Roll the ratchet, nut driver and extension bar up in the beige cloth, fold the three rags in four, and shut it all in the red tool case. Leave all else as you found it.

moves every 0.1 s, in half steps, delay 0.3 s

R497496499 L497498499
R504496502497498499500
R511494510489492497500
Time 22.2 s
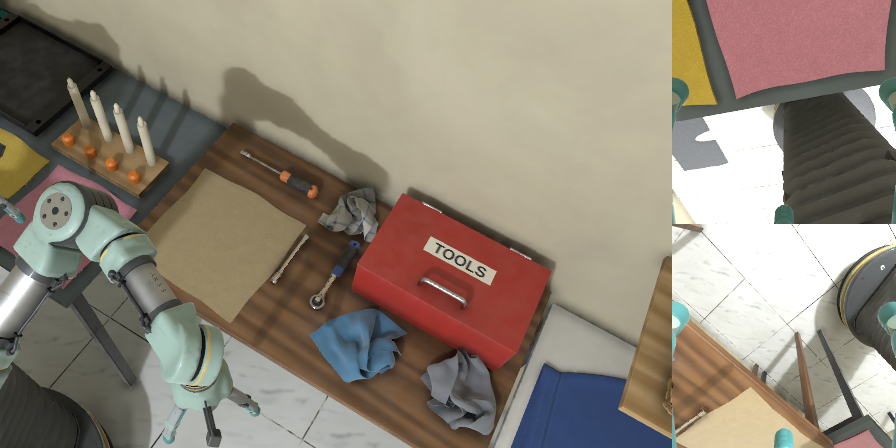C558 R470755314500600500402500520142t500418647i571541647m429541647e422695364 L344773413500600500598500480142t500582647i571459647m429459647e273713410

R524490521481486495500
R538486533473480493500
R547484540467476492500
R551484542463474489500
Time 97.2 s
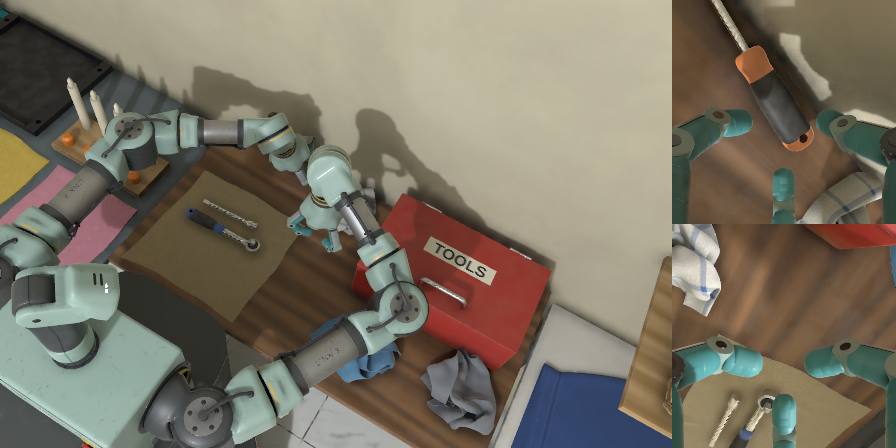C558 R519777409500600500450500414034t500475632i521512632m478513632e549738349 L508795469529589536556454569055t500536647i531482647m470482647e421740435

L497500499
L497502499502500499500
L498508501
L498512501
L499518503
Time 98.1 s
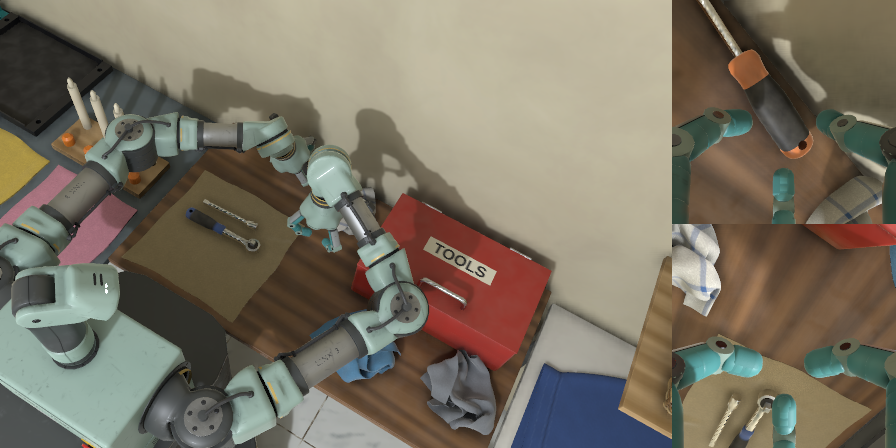C558 R519777409500600500450500414034t500475632i521512632m478513632e549738349 L508798470530588537556453568055t500536647i531482647m470482647e421742435

L500516500
L498512501
L498508501
hold
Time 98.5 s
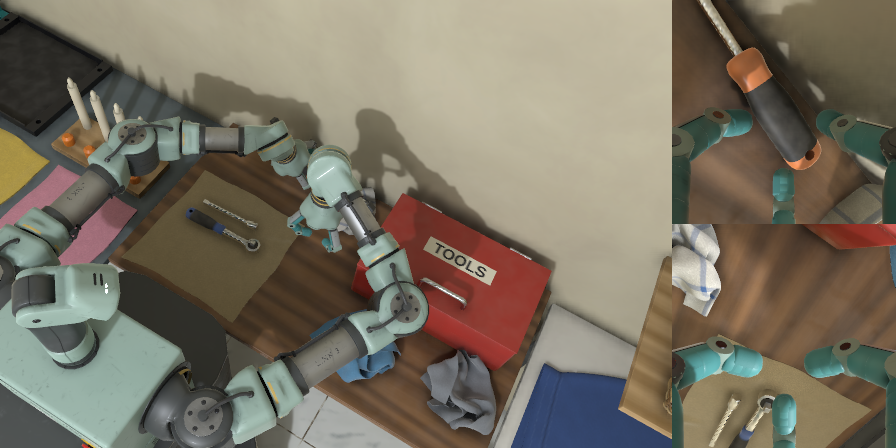C558 R519777409500600500450500414034t500475632i521512632m478513632e549738349 L509802471530588536556453568055t500536647i531482647m470482647e422745435

hold
hold
Lt500496500i496502500m504502500
Lt500495500i495502500m504503500
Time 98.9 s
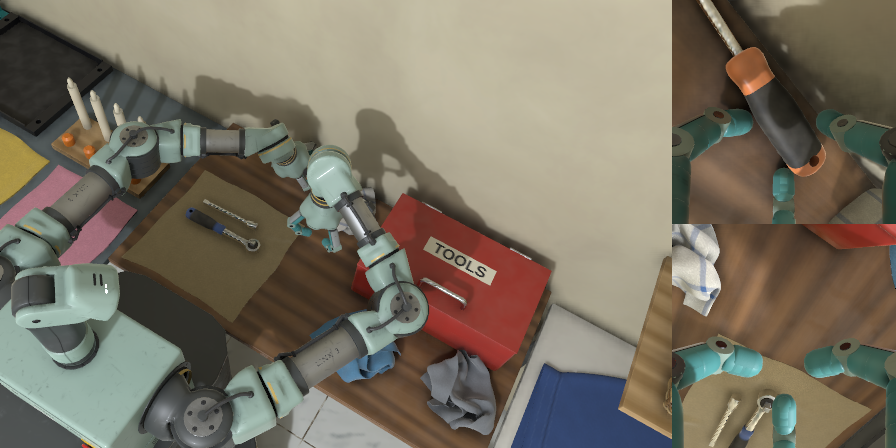C558 R519777409500600500450500414034t500475632i521512632m478513632e549738349 L509804471530588536556453568054t500536647i530483647m470482647e422746434

Lt500495500i495502500m504503500
Lt500495500i495502500m504502500
Lt500495500i499500500m504502500
Lt500501500i500499500m504502500
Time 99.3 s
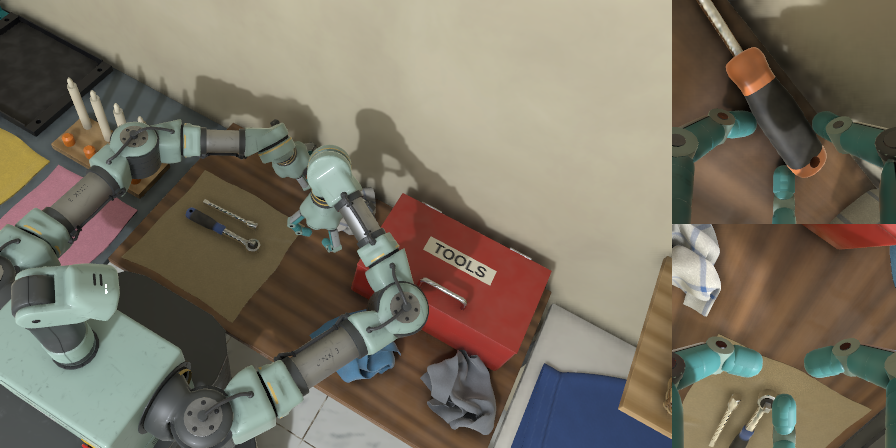C558 R519777409500600500450500414034t500475632i521512632m478513632e549738349 L509804471530588536556453568046t500531647i527485647m473485647e422746434

Lt500501500m504502500
Lm504502500
Lm504502500
Lm504503500
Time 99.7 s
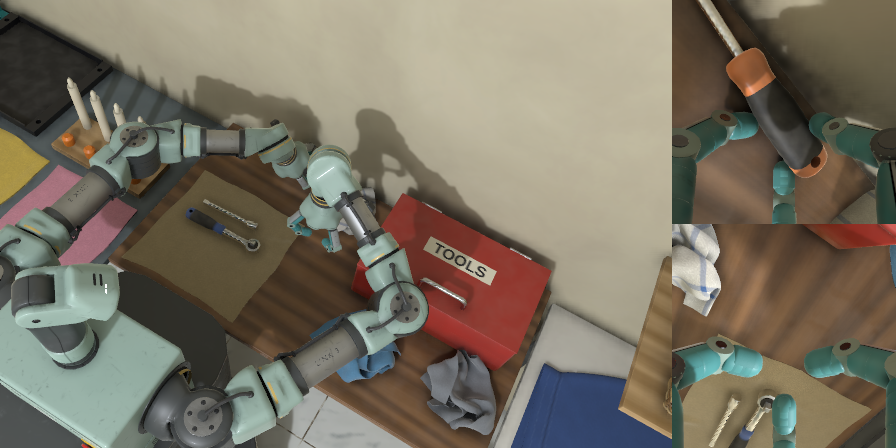C558 R519777409500600500450500414034t500475632i521512632m478513632e549738349 L509804471530588536556453568042t500531647i526485647m477487647e422746434

Lm505503500
Lm505503500
Lm505503499
Lm506504499
Lm506504499
hold
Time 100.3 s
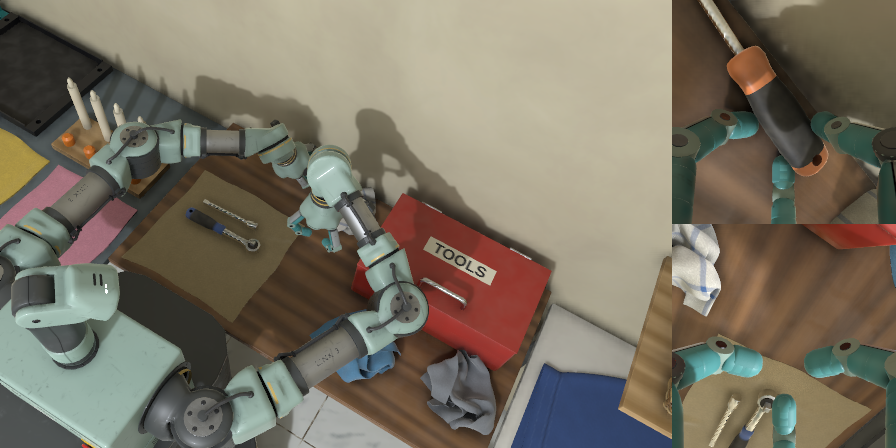C558 R519777409500600500450500414034t500475632i521512632m478513632e549738349 L509804471530588536556453568039t500532647i527485647m482489647e422746434

Lt500494498i495502499m505504497
Lt500487496i487507496m512508493
Lt500482493i481511491m519512487
Lt500482493i484510492m520514487
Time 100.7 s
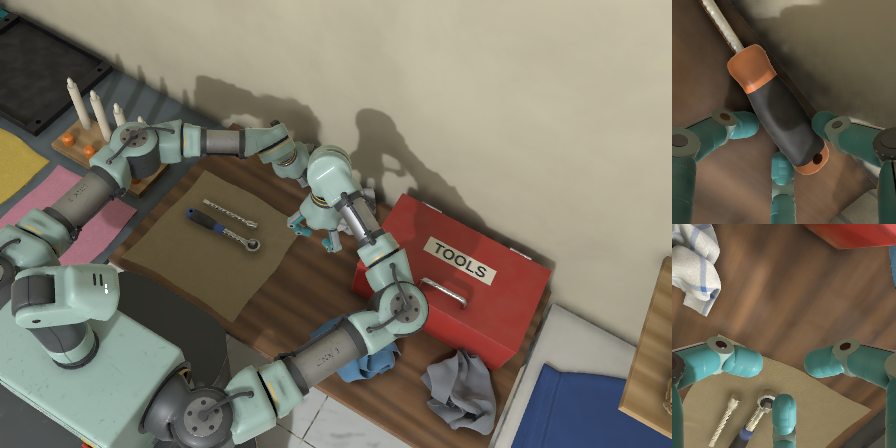C558 R519777409500600500450500414034t500475632i521512632m478513632e549738349 L509804471530588536556453568037t500532647i527485647m485490648e422746434

Lt500481493m520515486
Li492511495m519516487
hold
hold
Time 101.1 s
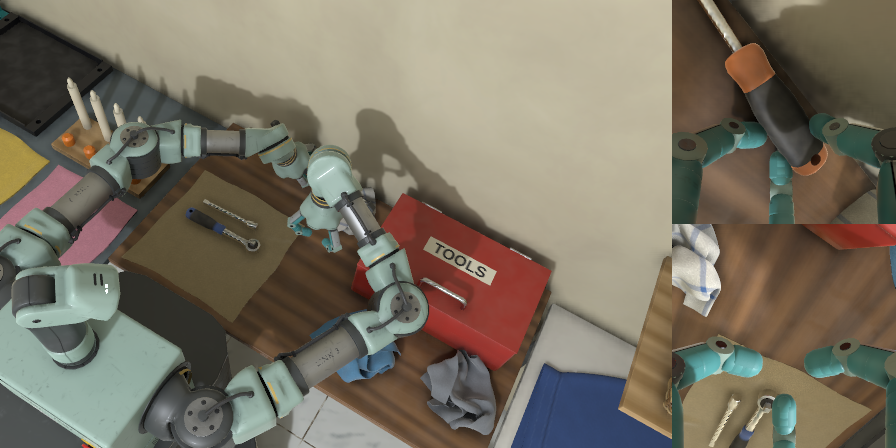C558 R519777409500600500450500414034t500475632i521512632m478513632e549738349 L509804471530588536556453568028t500529646i516487644m488490646e422746434

L496496498
L495494496i493512495m518517486
L492492491
L490490487i494513495m517518487
L488488484
L487486482
L486486480
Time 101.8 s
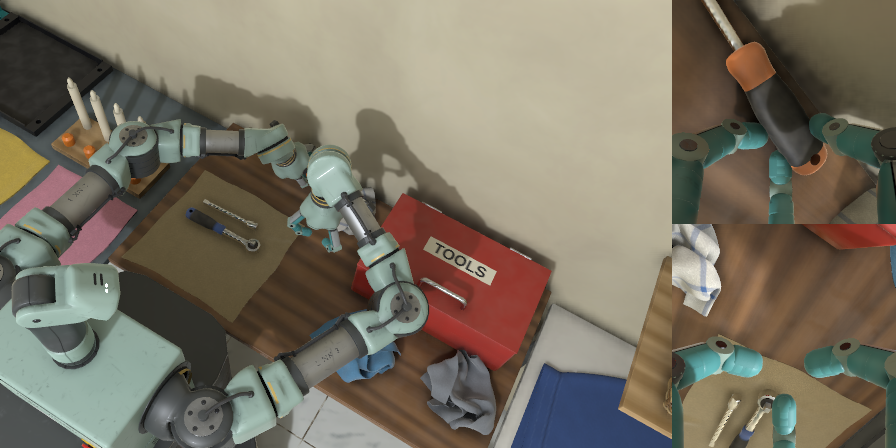C558 R519777409500600500450500414034t500475632i521512632m478513632e549738349 L508804470530588536556453569028t500530646i517487644m488490646e421745435

L486486480m515518488
L487486482
L488488484i493511495m513519488
L490490487
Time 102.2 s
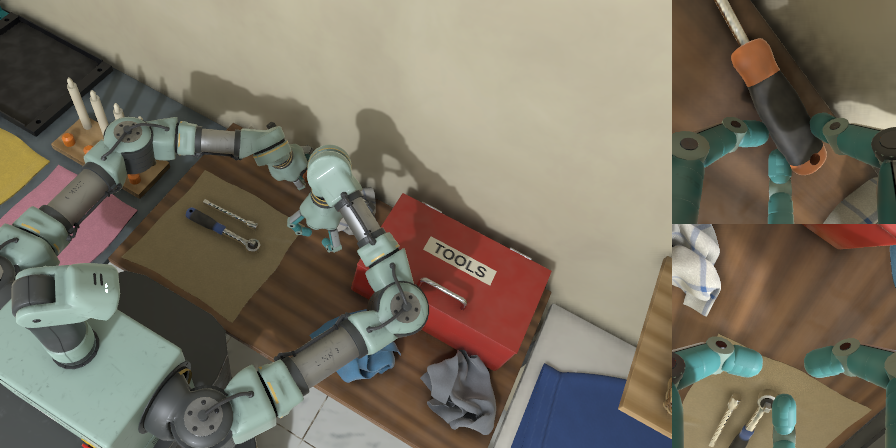C558 R519777409500600500450500414034t500475632i521512632m478513632e549738349 L507802467530588536556453568027t500530647i518489645m490490646e419744436

L492494491
L496494493i494510495m511520488
hold
hold
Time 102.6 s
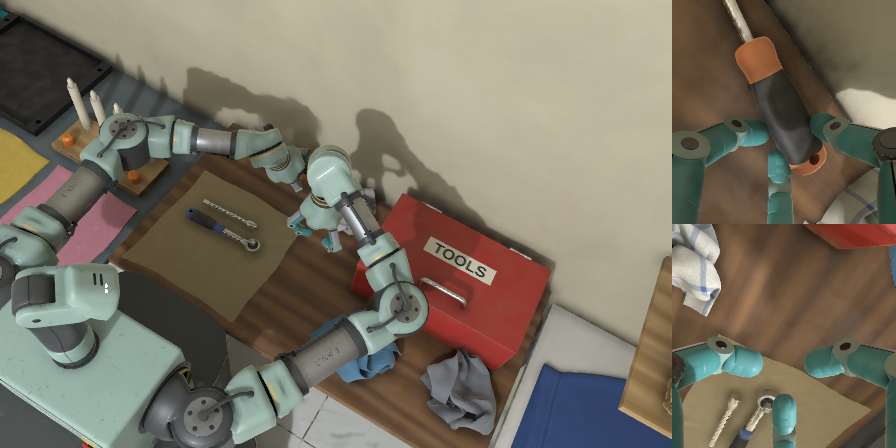C558 R519777409500600500450500414034t500475632i521512632m478513632e549738349 L505801465530588536556453568027t500531647i518489645m490490646e417743437

Li495510496m510521489
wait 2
L496494498503500501500
L494492494
L492486491503498501500
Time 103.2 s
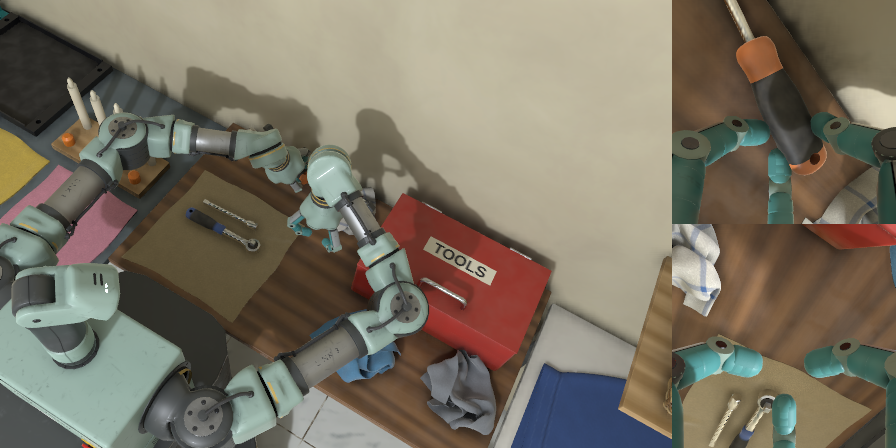C558 R519777409500600500450500414034t500475632i521512632m478513632e549738349 L505800465530588536556453568027t500531647i518490645m491491645e417742437

L490482487500496500500
L488476484500494500500i496510496m509520490
L486474480500492500500
L486472476501492502500
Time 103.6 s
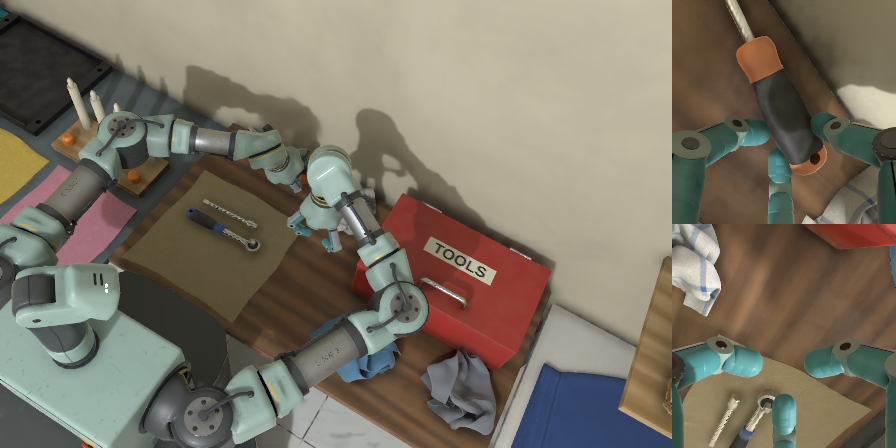C558 R519777409500600500450500414034t500475632i521512632m478513632e549738349 L505799463530588537555452568027t500531647i518490645m491491645e417741437

L484474472501492502500
L482478466501492502500
L478484459500492500500t500479492i497511496
L476488452500492500500
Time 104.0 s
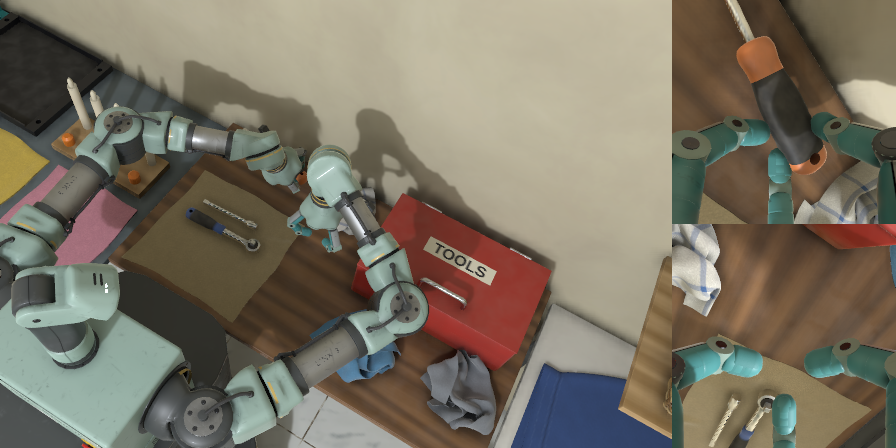C558 R519777409500600500450500414034t500475632i521512632m478513632e549738349 L503795460528588538552453571027t500531647i518490645m491491645e416738438

L473490446500492500500
L473492442501492502500
L473492442501490502500
L473494442500490500500
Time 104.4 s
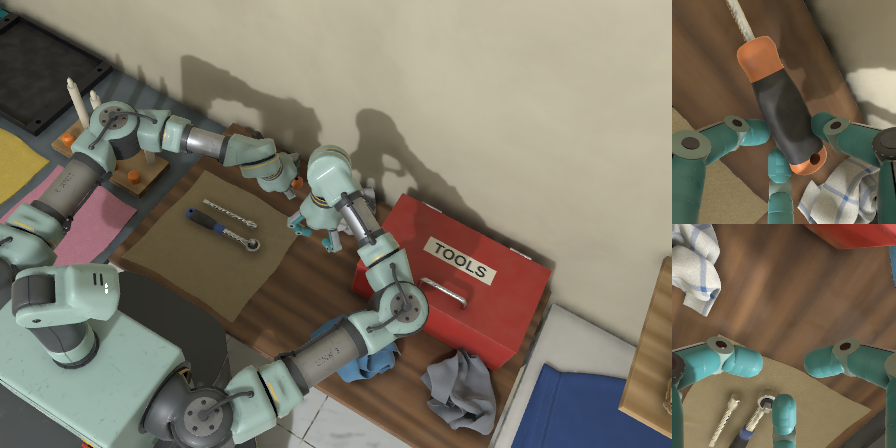C558 R519777409500600500450500414034t500475632i521512632m478513632e549738349 L499793452526588540549453573027t500531647i518490645m491491645e414735438

L473494442500490500500
L473494442500492500500
L473494442501492502500i498512496m508519491
L472494440501494502500
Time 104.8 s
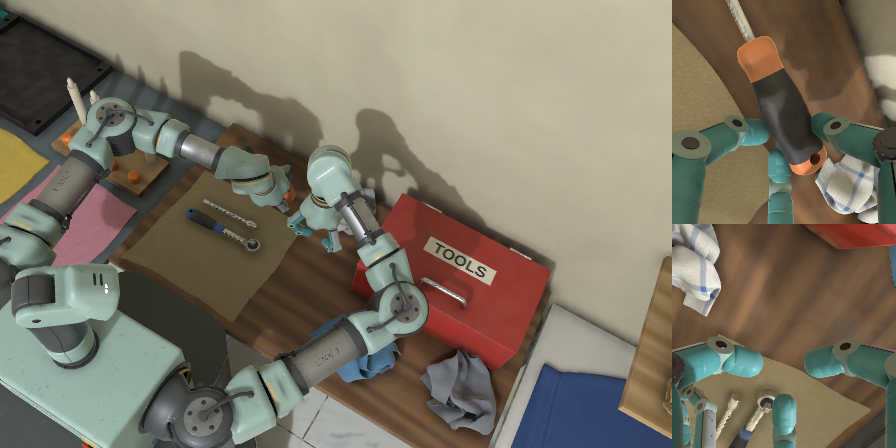C558 R519777409500600500450500414034t500475632i521512632m478513632e549738349 L495793442524588541544452576027t500531647i518490645m491491645e413732438

L471496443500494500500
L471496443500494500500
L469498444500494500500
L468498442500494500500
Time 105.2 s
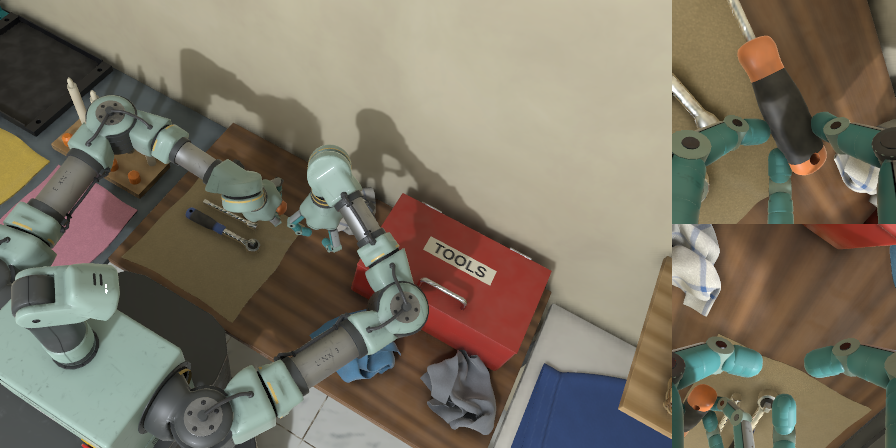C558 R519777409500600500450500414034t500475632i521512632m478513632e549738349 L490792432522588543541452578027t500531647i518490645m491491645e414730437

L468500442
L468500442499496503500
L469498444499496503500
L469498444501494502500
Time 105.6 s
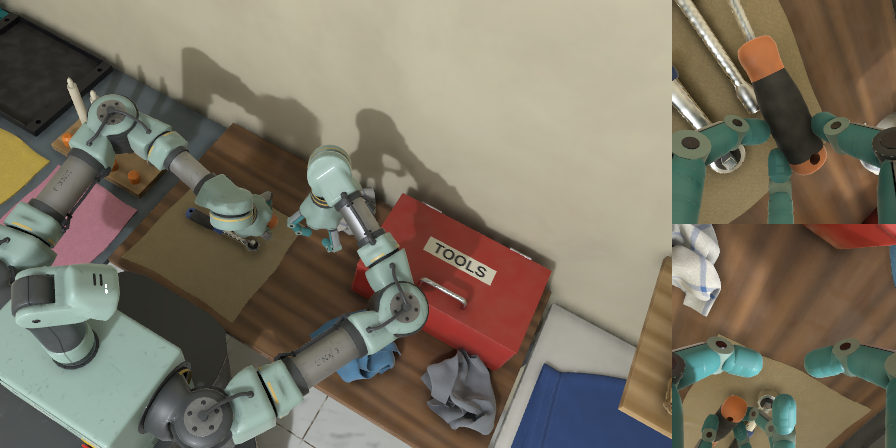C558 R519777409500600500450500414034t500475632i521512632m478513632e549738349 L485792423521588543538452579027t500531647i518490645m491491645e416729437

L469498444500494500500
L471500447
L472504454500496500500
L479510464
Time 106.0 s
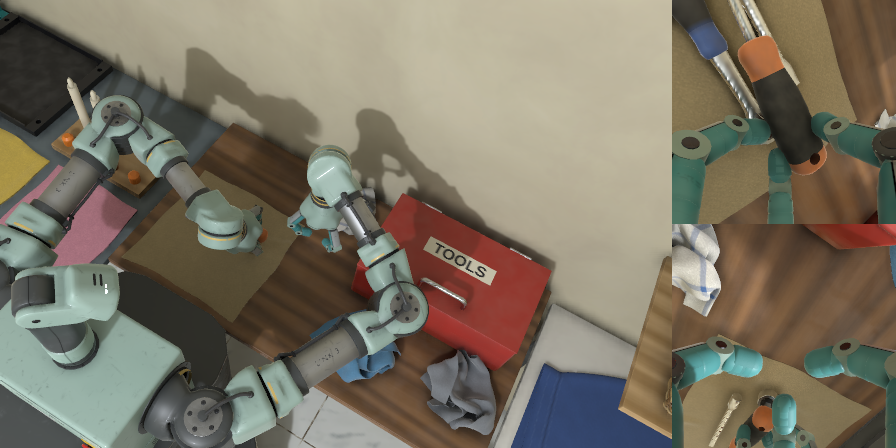C558 R519777409500600500450500414034t500475632i521512632m478513632e549738349 L480793413519588544536452580027t500531647i518490645m491491645e419727435

L482516473
L490520483
L493520492
L496518498e503502501
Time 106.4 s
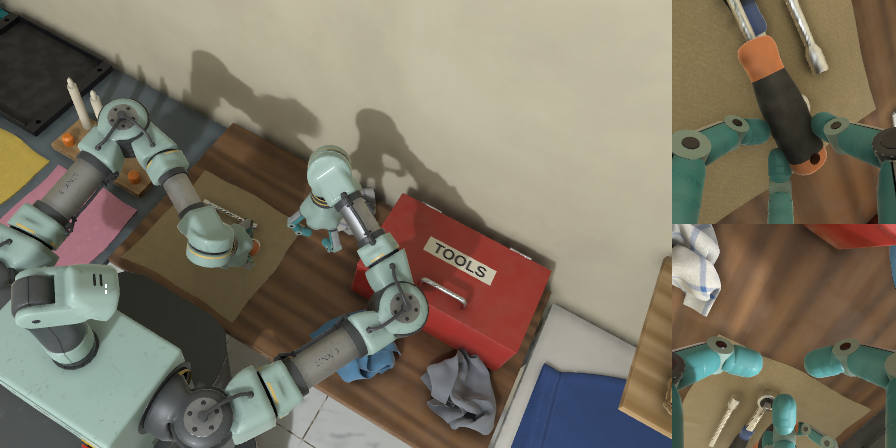C558 R519777409500600500450500414034t500475632i521512632m478513632e549738349 L476794406519588544535452581027t500531647i518490645m491491645e422728433

L497512499e503496498
Le502492499
hold
hold
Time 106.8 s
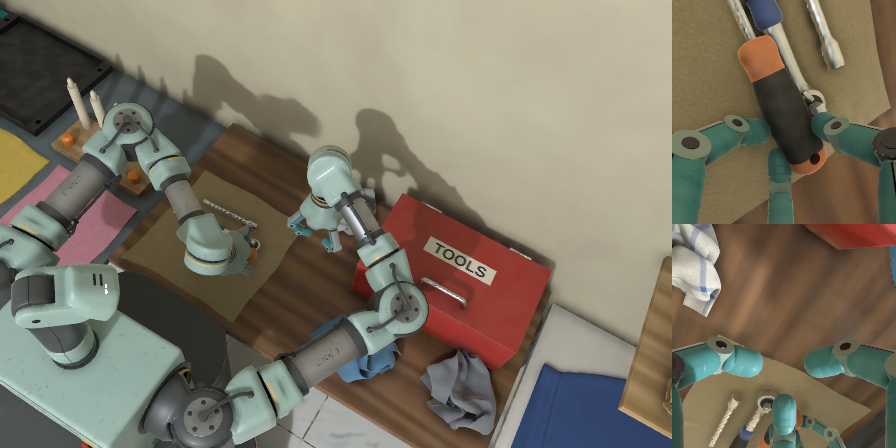C558 R519777409500600500450500414034t500475632i521512632m478513632e549738349 L476798406518588544535452581027t500531647i518490645m491491645e423729433

Lt499478491
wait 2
L497500499
L497502499
L496508498500498500500
L498512497
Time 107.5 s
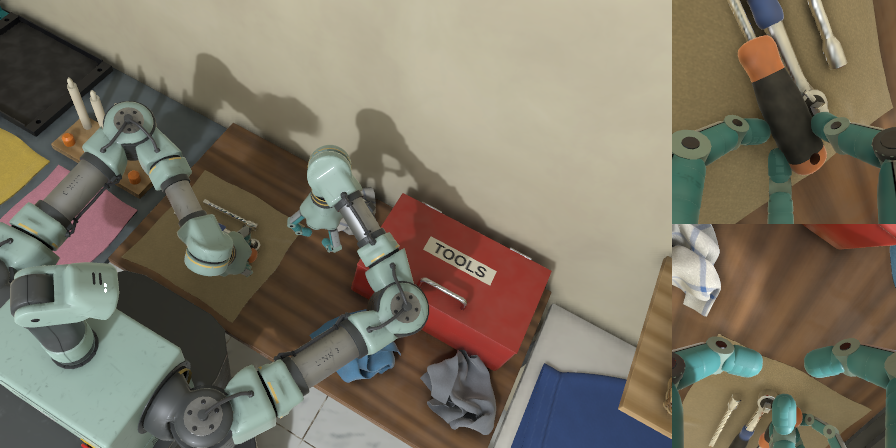C558 R519777409500600500450500414034t500475632i521512632m478513632e549738349 L476798406518588544535452581027t500531647i518490645m491491645e423728433

L498516497
L499516498
L497512499500500500500
L497508499
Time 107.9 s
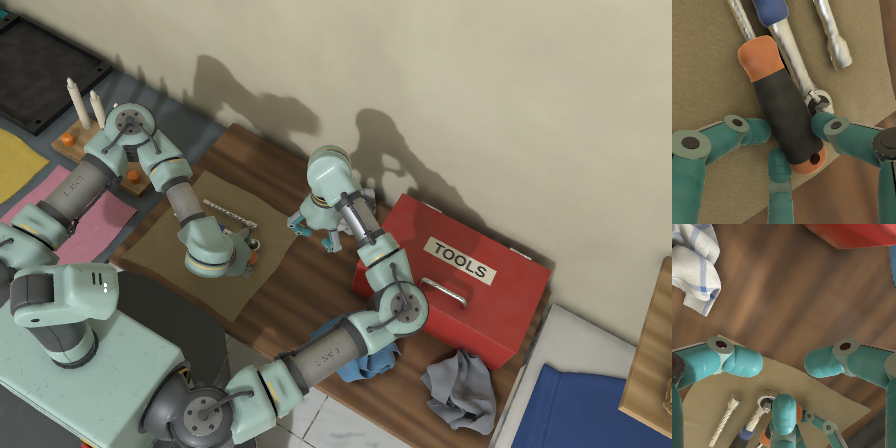C558 R519777409500600500450500414034t500475632i521512632m478513632e549738349 L476801405518588544534453581027t500531647i518490645m491491645e424730433

hold
hold
hold
Lt500483494i498508498m508511494
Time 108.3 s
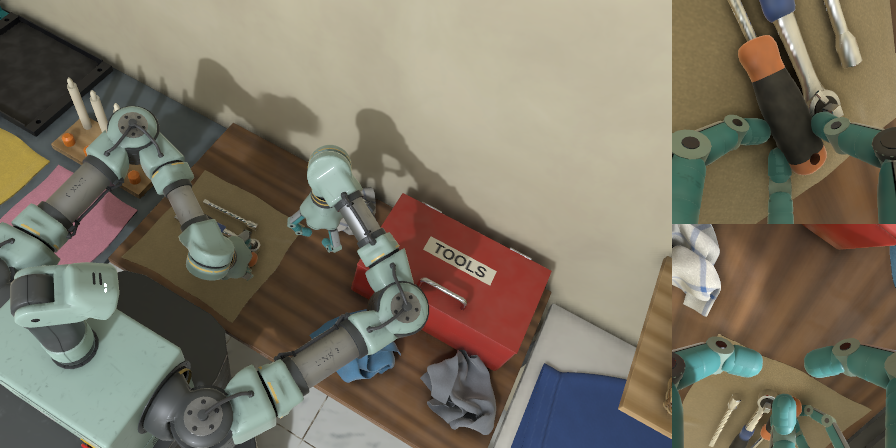C558 R519777409500600500450500414034t500475632i521512632m478513632e549738349 L476803405518588544534453581027t500531647i518490645m491491645e424732433

Lt500494498i499503499m502505498
Lt500501500i501500500m499500500
Lt500503500i502499500m497500500
Lt500503500i503498500m496499500
Lt500504500i504497500m496499500
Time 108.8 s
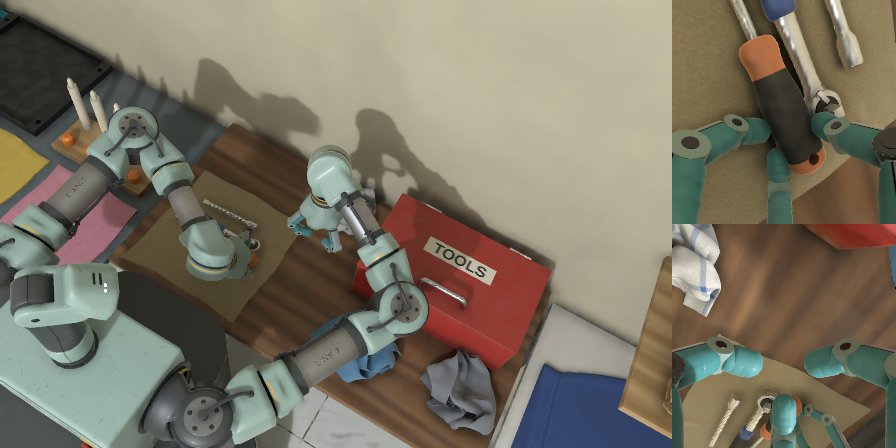C558 R519777409500600500450500414034t500475632i521512632m478513632e549738349 L476803405518588544534453581028t500532647i519490645m491490645e424732433

Lt500505500i508495501m484493501
Lt500501500i507495501m483494501
Lt500497500
Li503498501
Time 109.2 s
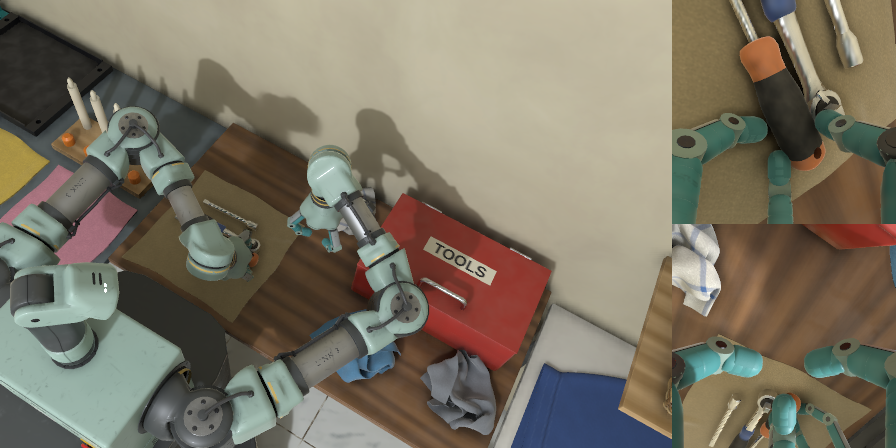C558 R519777409500600500450500414034t500475632i521512632m478513632e549738349 L476803405518588544534453581036t500536647i522488645m487488645e424732433

hold
hold
Lm499500500
Rt500494506i506504506m494503506
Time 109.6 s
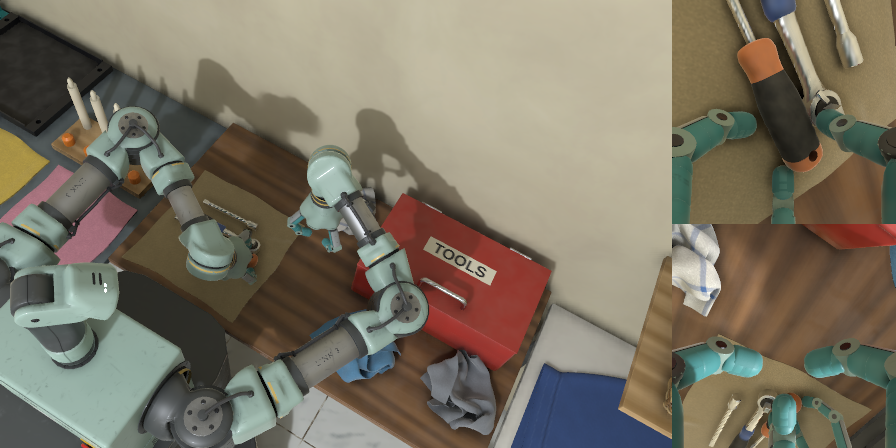C558 R519777409500600500450500414034t500475632i521512632m478513632e549738349 L476803405518588544534453581051t500535647i528484646m472483646e424732433

Rt500478514i521512514m479512514
Rt500457515i534520515m467519515
Rt500455508i538522508m462522508
hold
Rt500484498i517510498m482510498
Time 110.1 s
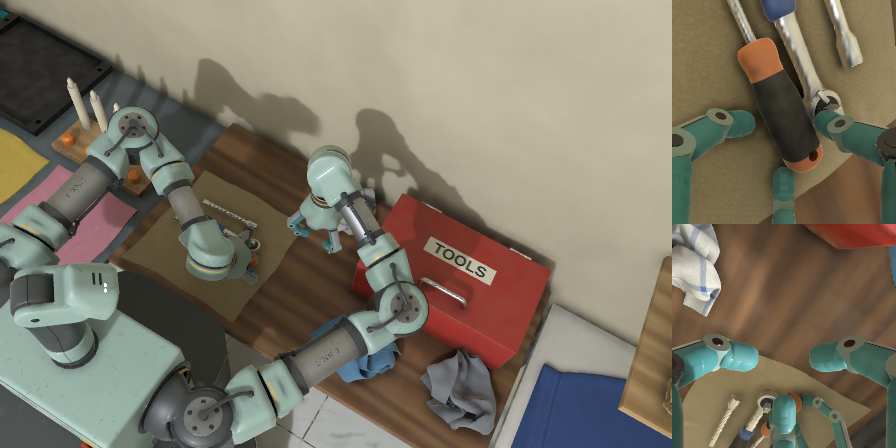C558 R519777409500600500450500414063t500460643i534520643m466520643e549738349 L476803405518588544534453581051t500534647i529484646m471483646e424732433

Rt500493498
hold
Rt500504500i497498500m503498500 Lt500496499i497501500m503502500
R497498499500502500500t500515500i490494500m511494500 L498496497t500495499i495503499m505503499
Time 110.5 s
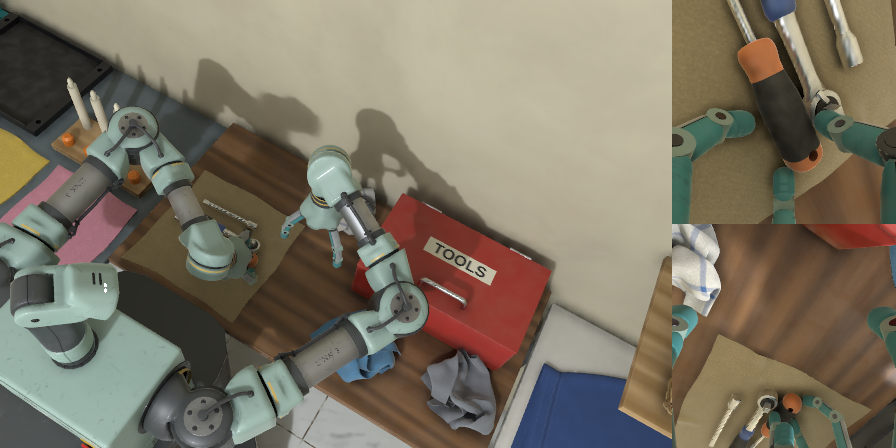C558 R519777409500600500450500414142t500420648i568539647m431540647e549738349 L476803405518588544534453581051t500534647i529484646m471483646e424732433

R496498500t500513500 L497492495t500497500i498501500m502501500
R496498500500506500500t500509499i492495499m508495499 L493484492t500495499i495503499m505503499
R495498503500508500500t500504499i492495499m509495499 L492476491t500490497i489507496m511507496
R493498504500512500500t500504500i491495500m509495500 L491468489t500501500i501500500m500500501
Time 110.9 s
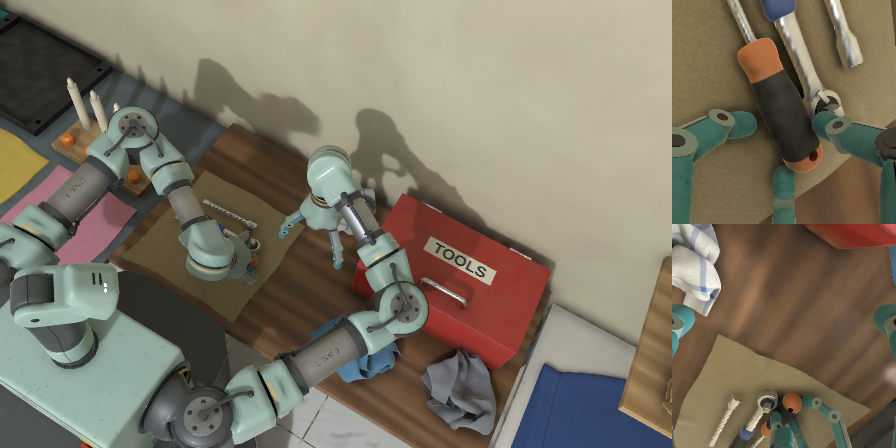C558 R519777409500600500449500414129t500429647i563536648m436537648e549738349 L476803405518588544534453581044t500530646i526485646m474485646e424732432

R491498505500514500500t500505500i490494500m510494500 L491464489t500504501
R491498505500514500500t500506500i490494500m510494500 L490462487
R492500507500514500500t500507500i490494500m510494500 L490462487498500501500
R492500507500514500500t500508500i490494500m510494500 L489464493497498499500i501499501m499499500
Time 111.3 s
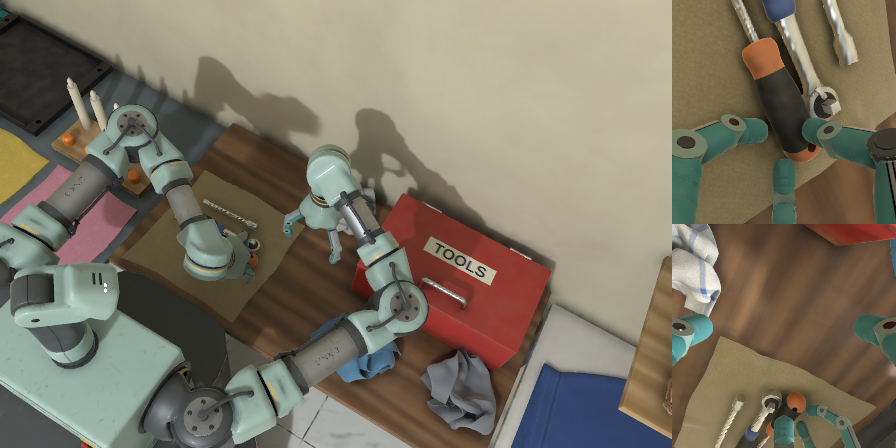C558 R518777410500600500445500417108t500436647i553530647m447530647e549737350 L475799404518588544534453581034t500526645i521488645m478488645e424728432

R491502508500516500500t500508500i490494500m510494500 L487466498496496500500
R489502509500516500500t500508500i490494500m510494500 L484472512493494500500
R488504512500518500500t500508500i489494500m511494500 L480476526491492501500
R488504512500518500500t500511500i489494500m511494500 L477482539488488500500
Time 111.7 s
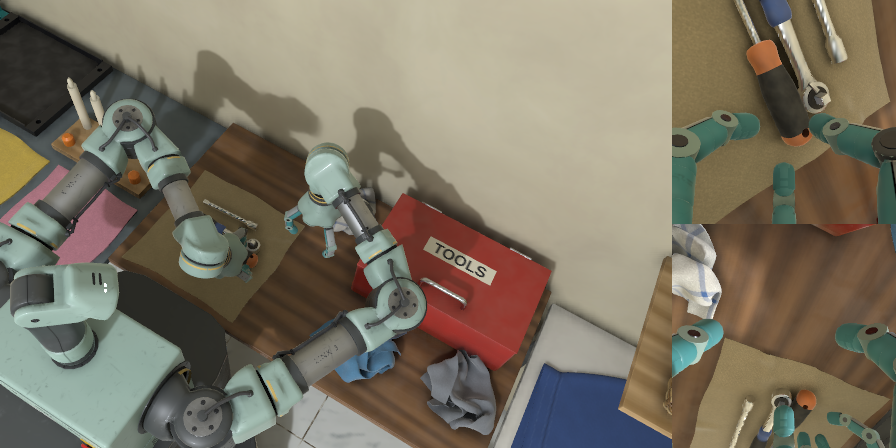C558 R517778411500600500438500422084t500445647i541523647m459523647e548737351 L474793402518589543534453582043t500530646i526485646m475485647e423724432

R485504514500518500500t500512500i495497500m505498500 L475486548487486501500
R485504514500518500500t500512500i496498500m504498500 L474488550486484499500
R485506514502518499500t500508500i499499500m501499500 L475490552484484500500
R488506514500518500500t500502499i493496498m507496498 L473490553484484500500
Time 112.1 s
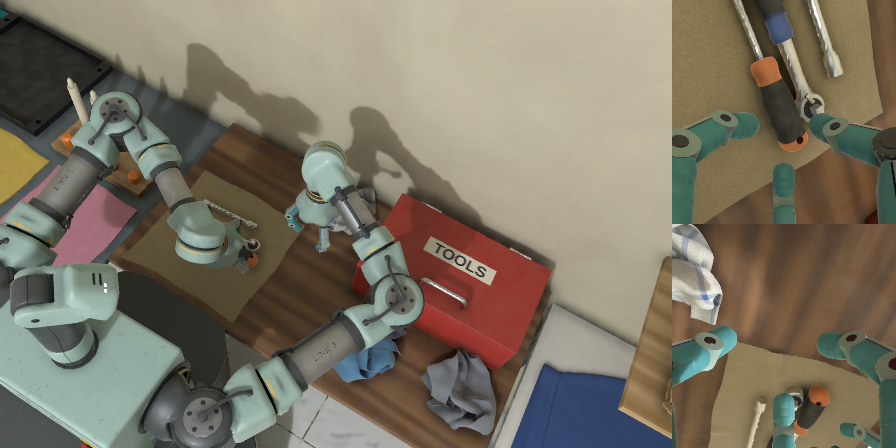C558 R516779413499600500430499429057t500457647i529516647m471516647e547736353 L471789406515591539529458586044t500530646i526485647m474485647e415724436

R488506514500518500500t500503500i499500500m501499500 L475490552484484500500
R488506514500518500500t500503499i497499499m502499499 L473488553486484499500
R485506514502518499500t500506499i495497498m505497498 L474488550486486499500
R485506514502518499500t500500501i501500500m499500500 L473488553486486499500
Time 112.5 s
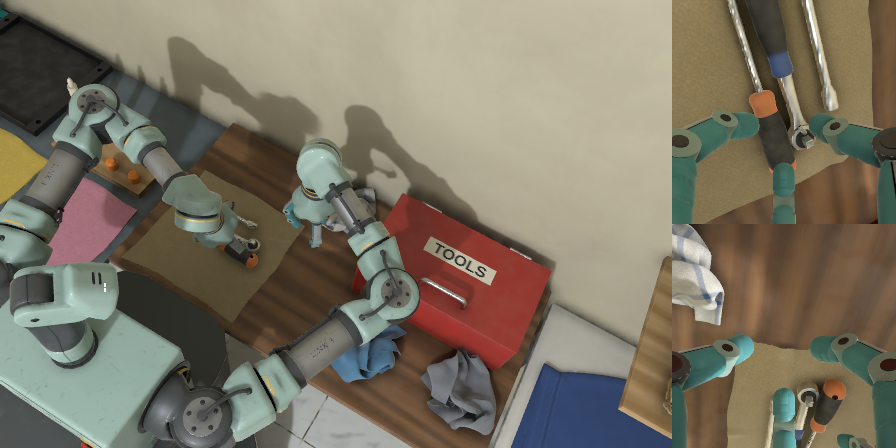C558 R514781416500600500423499437044t500466646i524514646m476514646e545736355 L466788415512594531521467592044t500530646i526485647m474485647e403727441

R485506514500518500500t500502500i498499500m502499500 L474488550484486500500
R487506513500518500500t500500501i504503502m496502502 L475488552484484500500
R487506513500518500500t500501500i503502501m497502501e484512521 L475490552484484500500
R488506514500516500500e488512514 L477492551487484501500
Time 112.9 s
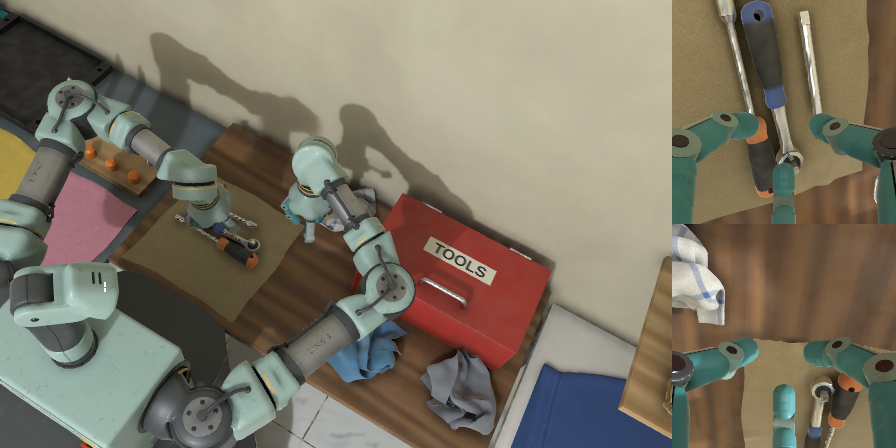C558 R511782419500600500416500445039t500469646i522513645m477513645e543736358 L462786424510597523512476596044t500530646i526485647m474485647e393728444

R488508514500516500500e485512518 L477494551487484501500
R488512514500514500500 L480500549489486502500
R487514513500514500500 L482506548491486501500
R485516514500512500500 L485512546492486502500
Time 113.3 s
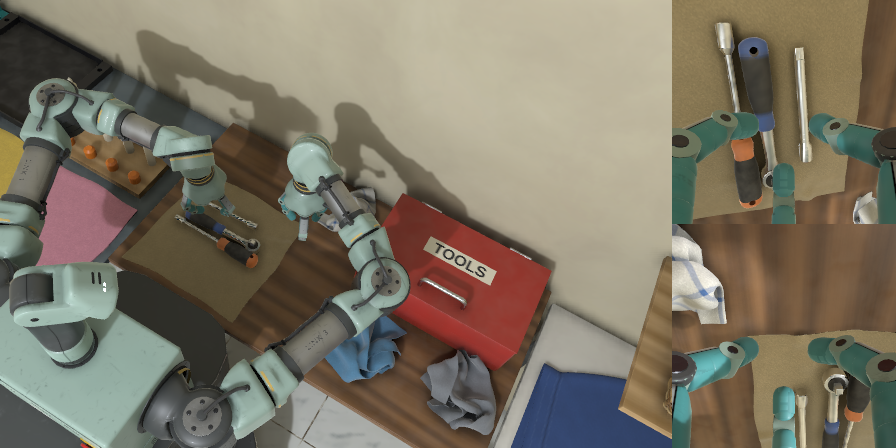C558 R509784421500600500411500454043t500470647i525515647m474515647e541737360 L458785433507599515503485599044t500530646i526485647m474485647e386730445

R485518514500510500500 L485516546492486502500
R486518515500510500500 L488518547493484504500
R488520514502510499500 L488520547495484503500
R488518514502510499500 L488520547495486503500
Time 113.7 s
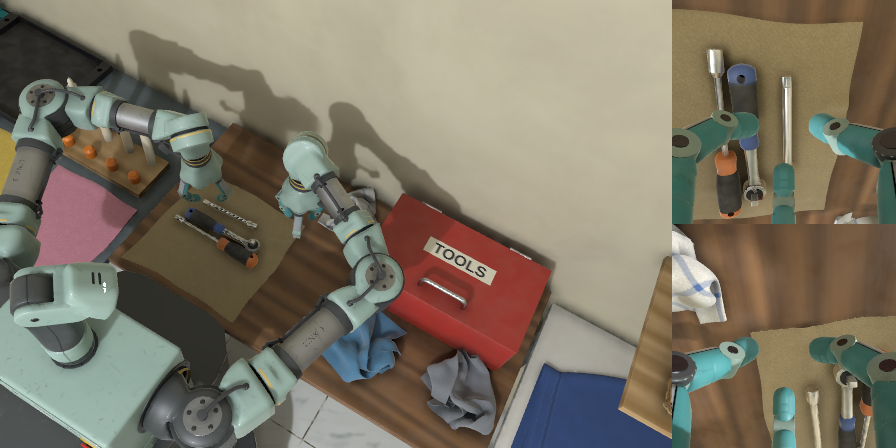C558 R507786424500600500408499462044t500470647i526515647m474515647e539739363 L455787442505599509495491599044t500530646i526485647m474485647e382732445

R487518513502510499500 L487520545495486503500
R488518514500510500500 L487518545492486502500
R486520515500508500500 L489518544492486502500
R488518514501508502500 L489516541494486501500
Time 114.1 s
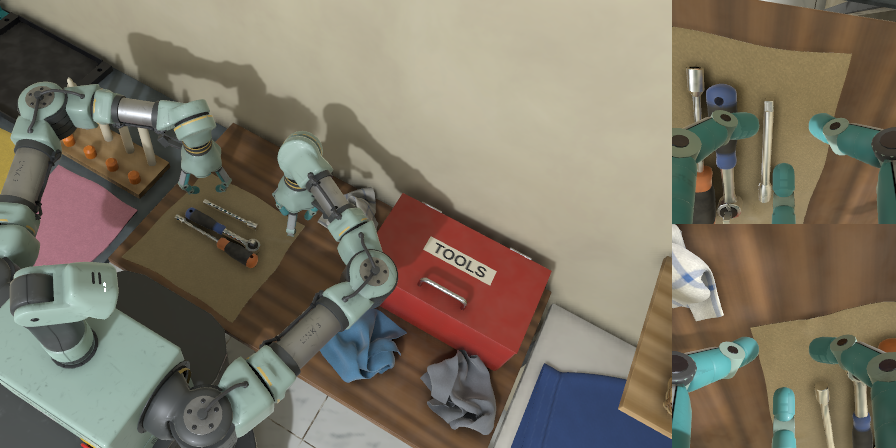C558 R505790427500600500405500467044t500470647i526515647m474515647e537741365 L453791450503600506486495599044t500530646i526485647m474485647e380734446

R488514512501508502500 L491514536497488502500
R492508507 L492510526497492502500
R495506503500504500500 L496506516498494501500
L498502508
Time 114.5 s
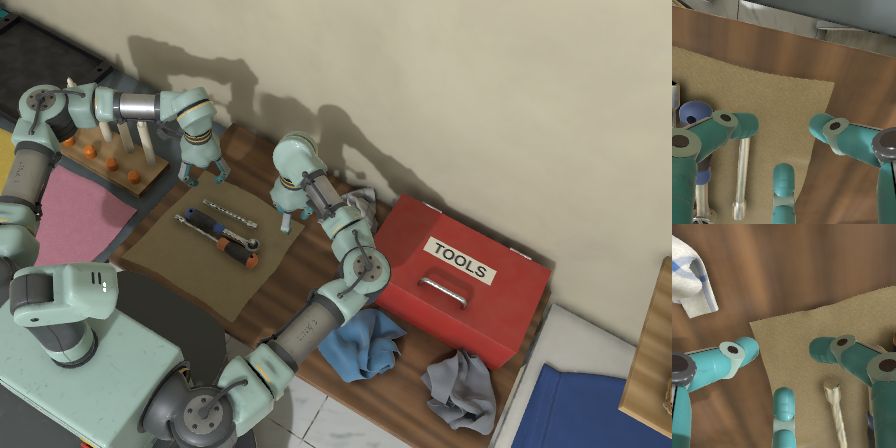C558 R503794430500600500404500472044t500470647i526515647m474515647e535743367 L451794458501600501478499597044t500530646i526485647m474485647e380736446

hold
hold
hold
R499496498
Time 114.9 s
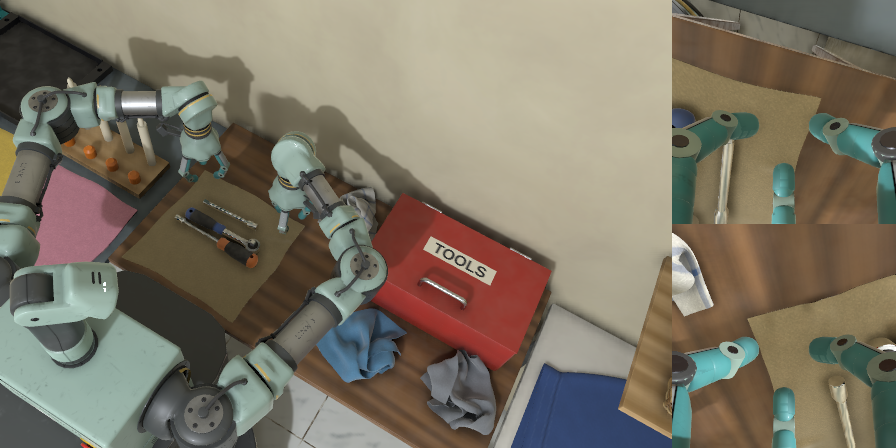C558 R502795431499600500403499475044t500470647i526515647m474515647e534744368 L450796461501600500474500597044t500530646i526485647m474485647e381737446

hold
hold
L502498496
hold
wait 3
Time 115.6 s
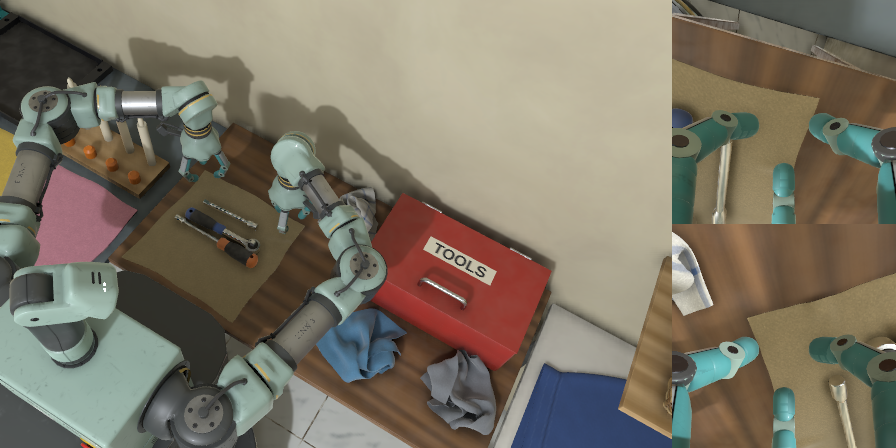C558 R502795431499600500403499475044t500470647i526515647m474515647e534744368 L450796461501600500474500597044t500530646i526485647m474485647e381737446

R501500497
R501504497 L500502496
R501510497 L500508496
R500516496 L499516498
R500522496502500499500 L499520498501500502500
R500524496 L499524498
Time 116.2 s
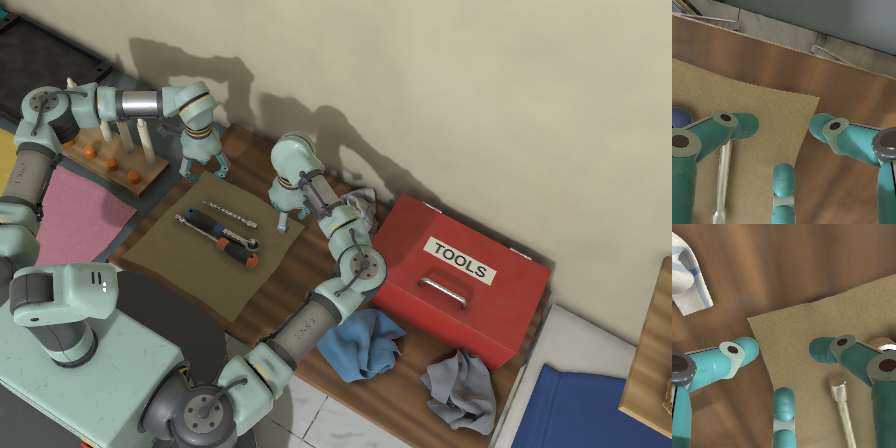C558 R502796431499600500403499475044t500470647i526515647m474515647e534744368 L450796461501600500474500597044t500530646i526485647m474485647e381737446

R501526497 L501526497
R501526497 L501526497
R501526497 L499524498
R501522497 L499520498
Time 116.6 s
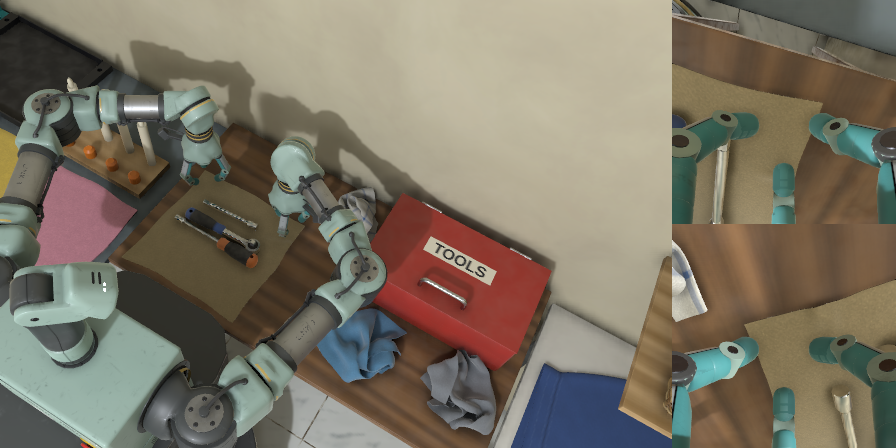C558 R502800431500600500403500475044t500470647i526515647m474515647e534748368 L450800461500600500474500597044t500530646i526485647m474485647e381740446

R501516497 L499514498
R500510496 L499508498
hold
L499500498
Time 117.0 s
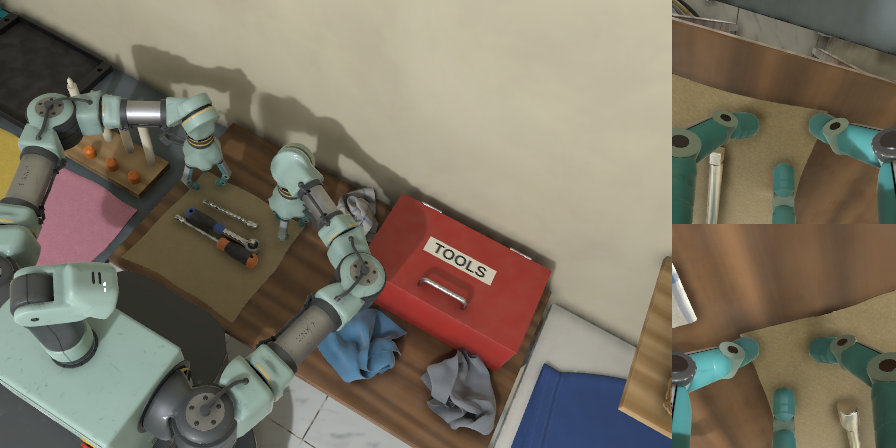C558 R502805431500600500403500475044t500470647i526515647m474515647e534751367 L450805461500600500474500597044t500530646i526485647m474485647e381742446

R499500498
hold
Ri501500500
Rt500504500i497498500m503498500 Lt500496500i496502500m504502500
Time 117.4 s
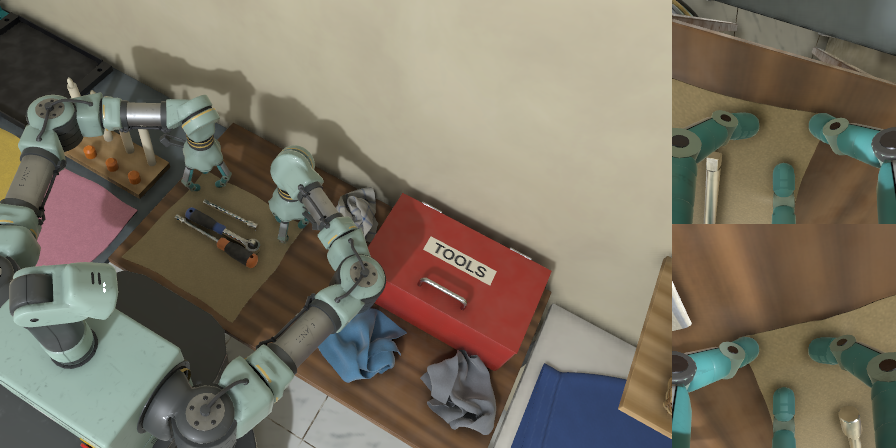C558 R502805431500600501403500475043t500470646i525515646m474515646e534751367 L450805461500600500474500597043t500530646i526485647m474485647e381743446

Rt500505500i496498500m504498500 Li496503500m504503500
Rm504498500 Lt500496500i496503500m504503500
Rt500505500i496498500m504498500 Lt500496500i496503500m504503500
Rt500505500i496498500m504497500 Lt500496500i495503500m505503500
Ri496498500m505497500 Lt500496500
R501500497499500498500t500504500i496498500m505497500 Lt500496500i495503499m505503499
